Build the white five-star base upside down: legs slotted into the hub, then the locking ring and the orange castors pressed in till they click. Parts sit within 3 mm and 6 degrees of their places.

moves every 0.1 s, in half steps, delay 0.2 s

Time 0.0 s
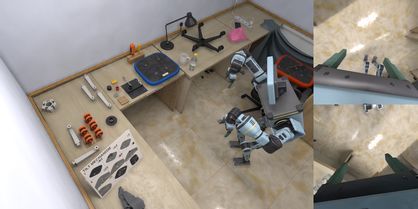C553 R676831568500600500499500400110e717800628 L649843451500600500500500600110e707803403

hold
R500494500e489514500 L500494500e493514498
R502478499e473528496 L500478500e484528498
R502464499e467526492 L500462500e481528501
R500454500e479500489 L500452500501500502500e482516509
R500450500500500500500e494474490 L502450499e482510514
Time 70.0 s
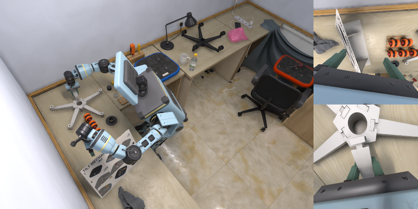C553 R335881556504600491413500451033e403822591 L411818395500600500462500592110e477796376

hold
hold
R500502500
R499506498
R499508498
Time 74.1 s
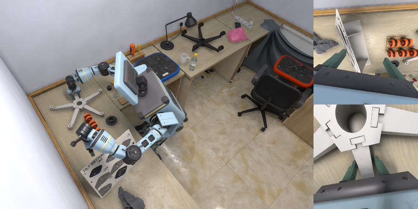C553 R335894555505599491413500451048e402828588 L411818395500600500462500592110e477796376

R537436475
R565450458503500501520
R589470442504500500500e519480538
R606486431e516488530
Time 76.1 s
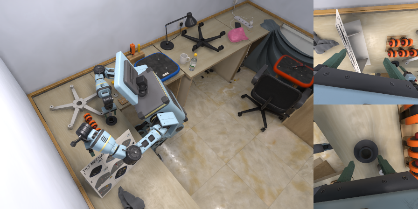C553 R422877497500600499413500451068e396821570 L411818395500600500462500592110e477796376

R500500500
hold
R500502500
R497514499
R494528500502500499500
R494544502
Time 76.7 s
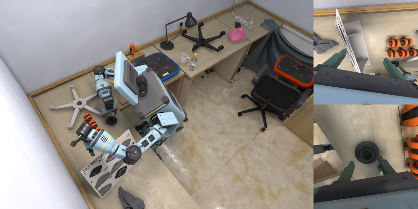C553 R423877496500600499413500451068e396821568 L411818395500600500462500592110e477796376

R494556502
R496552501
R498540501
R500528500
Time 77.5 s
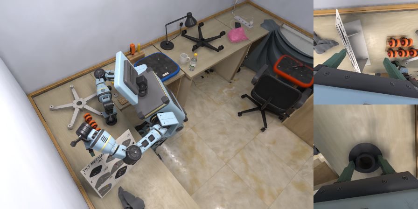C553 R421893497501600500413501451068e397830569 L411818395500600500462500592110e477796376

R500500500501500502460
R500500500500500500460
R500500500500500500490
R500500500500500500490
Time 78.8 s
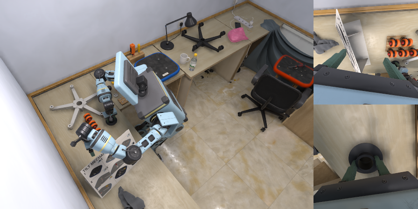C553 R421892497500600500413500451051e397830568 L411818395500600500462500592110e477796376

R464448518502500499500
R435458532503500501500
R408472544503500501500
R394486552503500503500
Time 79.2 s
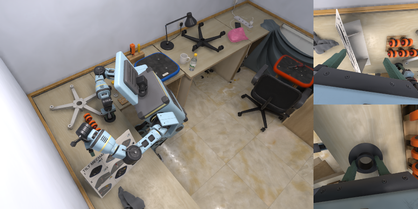C553 R418882498500600501413500451051e397823572 L411818395500600500462500592110e477796376

R386492555503500503500
R386494555505500502500e513488540
R386496555505500502500e511488534
R386496555504500505500e509494522
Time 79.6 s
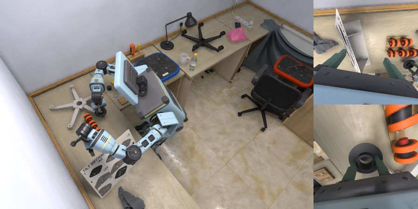C553 R396877510499600503413500451051e400820584 L411818395500600500462500592110e477796376

R388496554e504496511
R390496554503500503500
R399500550503500503500
R413498540503500503500
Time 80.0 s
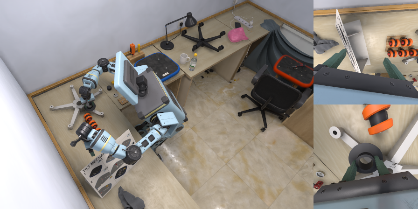C553 R371876522497600506413500451051e402818589 L411817395500600500462500592110e477796376

R431504531503500503500
R447508523
R467512515501498504500
R483510507
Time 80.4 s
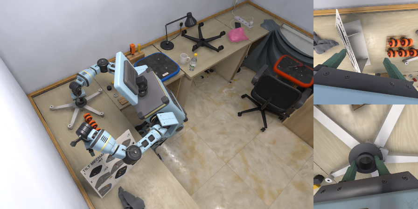C553 R351876532496600508412501452051e401818587 L411818395500600500462500592110e477796376

R493506503
hold
hold
hold
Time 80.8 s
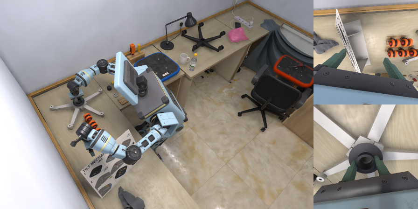C553 R346878535495599509413500451051e401819586 L411818395500600500462500592110e477796376

R501504497
R501510497
R501512497
R499508498
R501504497
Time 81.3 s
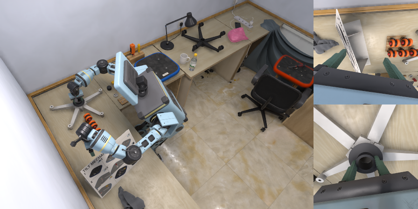C553 R346879534495599509413500451051e401820586 L411818395500600500462500592110e477796376

R503504497
R503504497497500497500
R500504500494500496500
R499504503490500495500
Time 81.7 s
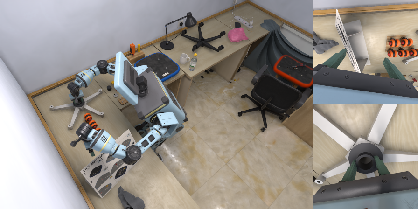C553 R347881534495599509413500451051e400820586 L411818395500600500462500592110e477796376

R499504503487500494500
R498502501492500495500
hold
hold
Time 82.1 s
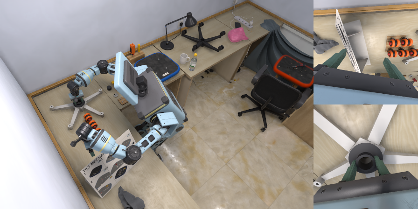C553 R347882534498600502413500451051e401822587 L411818395500600500462500592110e477796376

hold
R501504502
R501508502
R500516500
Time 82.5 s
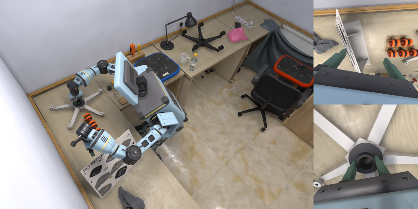C553 R346882534500600501413500451051e401822587 L411818395500600500462500592110e477796376

R500522500
R500528500
R500536500
R500542500
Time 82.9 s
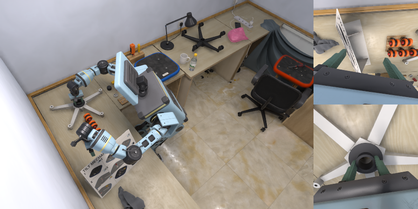C553 R346883534500600501413500451051e401822587 L411817395500600500462500592110e477796376

R500546500
hold
R501542502
R501530502
R500518500
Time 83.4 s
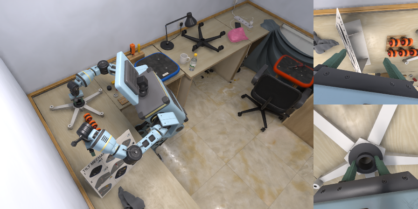C553 R346883534499600501413499451051e401823587 L412817395500600500462500592110e477796376

R500510500
R500502500501500497506
R500498500
R500496500
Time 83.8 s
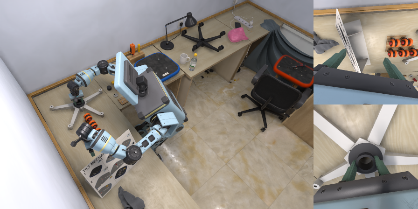C553 R346883534499600501413499451051e401823587 L411818395500600500462500592110e477796376

R500494500
hold
R500496500500500500500
hold
hold
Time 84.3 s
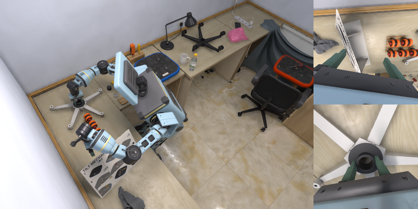C553 R346883534500600501413500451051e401823587 L411818395500600500462500592110e477796376

hold
R500500500
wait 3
R500500500500500500517
hold
hold
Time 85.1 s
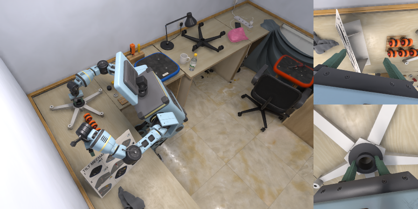C553 R346883534499600501413500451052e401823587 L411818395500600500462500592110e477796376

hold
R502494499
R502478499
R506458493
R518444476500498500500
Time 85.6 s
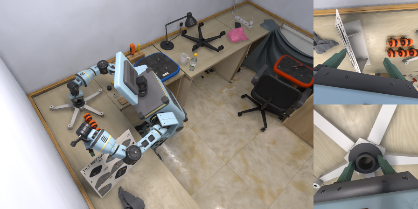C553 R346883534499600501413500451068e401822587 L411818395500600500462500592110e477796376

R535442452502496499500
R556454424501494497500
R572472403499492498507
R579490394500492500500
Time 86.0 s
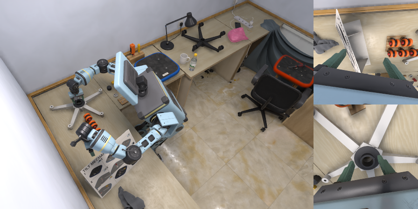C553 R350872529499600501414500450068e401818586 L411818395500600500462500592110e477796376

R580498392500492500500e484494437
R582502391499492498500e485494429
R578500397499492498500e488498430
R571502406499492498500e491500428
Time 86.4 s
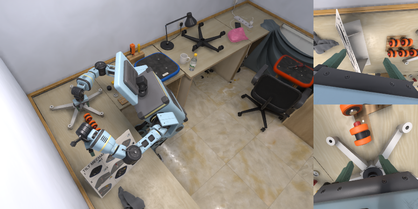C553 R367868506500600501417500445075e397817575 L411818395500600500462500592110e477796376

R562498416498494501500
R550498431498496501500
R539504451499496498500
R522500468
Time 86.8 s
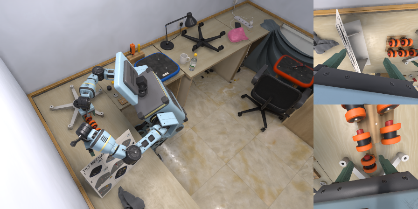C553 R382868484500600500420500440075e395816559 L411817395500600500462500592110e477796376

R512500482
hold
hold
hold
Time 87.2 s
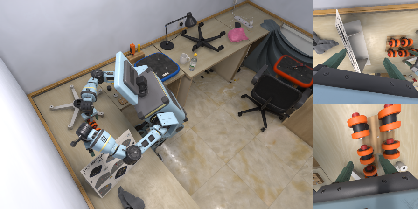C553 R388868476500600500421500439075e395816552 L411818395500600500462500592110e477796376

R497510503500498500500
R495524504
R493542505
R495554504
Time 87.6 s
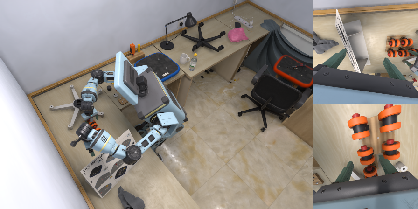C553 R388869476500600500421500438075e395817552 L411818395500600500462500592110e477796376

R499556503
R501552502
R500544500
R500534500
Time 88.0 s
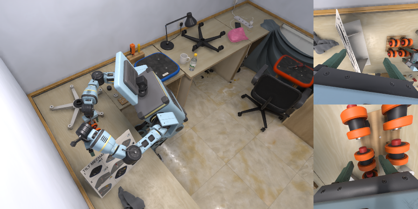C553 R387880477500600500421500438075e395822553 L411818395500600500462500592110e477796376

R499522498
R500514500
hold
hold
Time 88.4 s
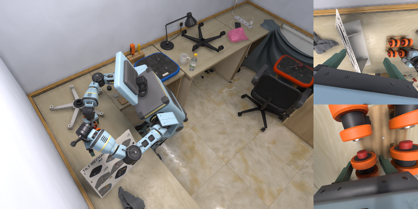C553 R387888477500600500421500438075e396826553 L411818395500600500462500592110e477796376

R500500500498500501460
R500500500498500501460
R500500500500500500460
R500500500500500500460
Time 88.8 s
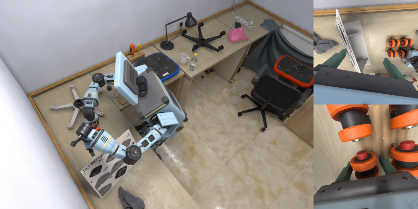C553 R387888477500600500422500438071e396827553 L411818395500600500462500592110e477796376

R500500500500500500490
R500500500500500500490
R500500500500500500490
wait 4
R500484500
R500468500500498500500
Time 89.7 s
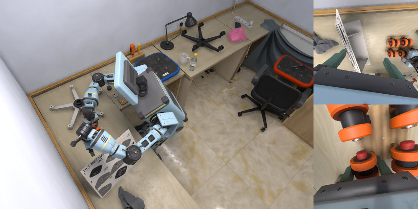C553 R387888477500600499421500438058e396827553 L411818395500600500462500592110e477796376

R500448500500496500500
R500438506500490500500
R503442518500468500500e498464516
R505456530500446500500
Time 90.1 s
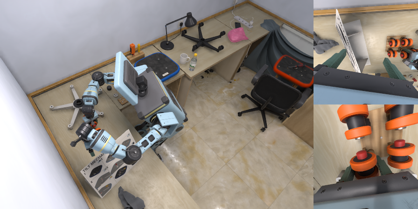C553 R387880477500600499423499436058e395824553 L411818395500600500462500592110e477796376

R507474540500430500500
R509488544500420500500
R509496546500414500500
R510498548500414500500
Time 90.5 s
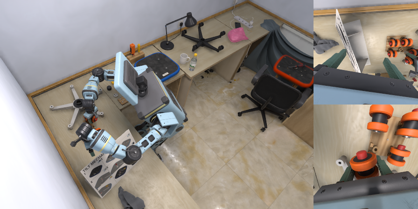C553 R389872484500600499458499409058e395818560 L411818395500600500462500592110e477796376

R508498548500414500500e506496549
R508500548500414500500e507494546
R510500548500414500500e509498546
R509500546500416500500e510500541
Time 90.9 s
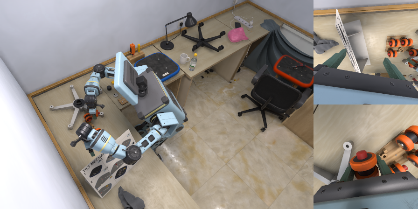C553 R391872495500600499522499402058e396818570 L411818395500600500462500592110e477796376

R508498542500422500500
R506500538499432498500
R505498530499446498500
R505500524500458500500
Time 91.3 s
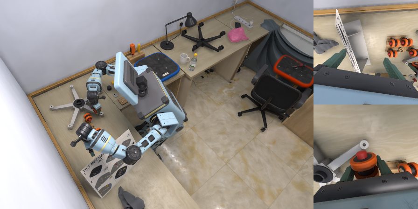C553 R393872505500600500574499433058e399818580 L411818395500600500462500592110e477796376

R504498516500470500500
R501498508500482500500
hold
R501500502
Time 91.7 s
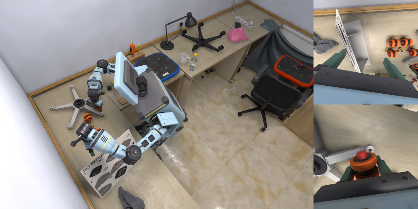C553 R394872509501600500590499457058e400819585 L411818395500600500462500592110e477796376

hold
R500500500500500500500
hold
R503506501
R504514505
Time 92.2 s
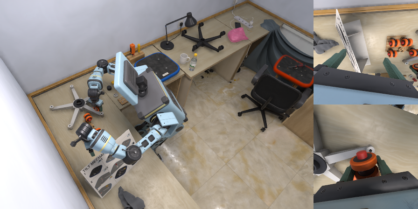C553 R394872510501600500591499459058e400819586 L411818395500600500462500592110e477796376

R505520507503500501500
R504522505
R503516503
R501510502
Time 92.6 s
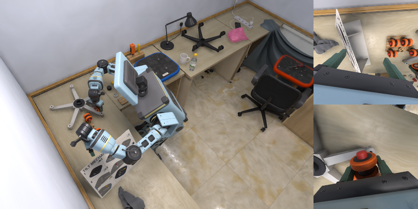C553 R395875511501600501591500458058e401820586 L411818395500600500462500592110e477796376

R500506500
R500506500
R502508499
R502510499
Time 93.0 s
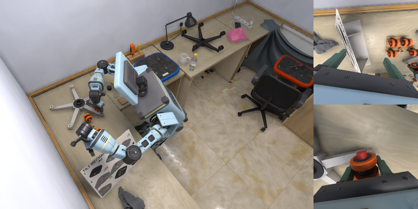C553 R395877511501600501591500459058e401822587 L411818395500600500462500592110e477796376

R500508500
hold
hold
hold
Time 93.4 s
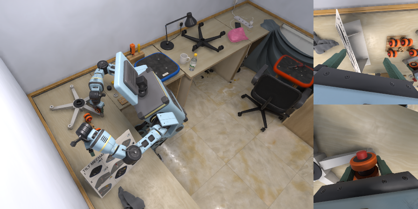C553 R395880511501600501591500459058e401823587 L411818395500600500462500592110e477796376

R500504500e500494500
R500510500
R499512498
R500514500
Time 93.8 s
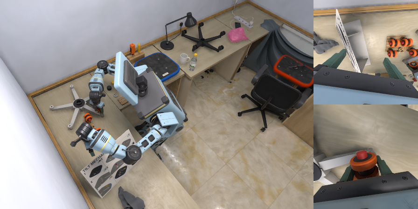C553 R395880511501600501591500459058e401822587 L411818395500600500462500592110e477796376

R500518500
R500522500
R500520500
R500526500
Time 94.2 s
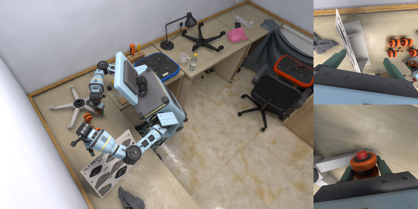C553 R395884511501600501591500459058e401823586 L411818395500600500462500592110e477796376

R500532500
R500536500
R500538500
R500536500
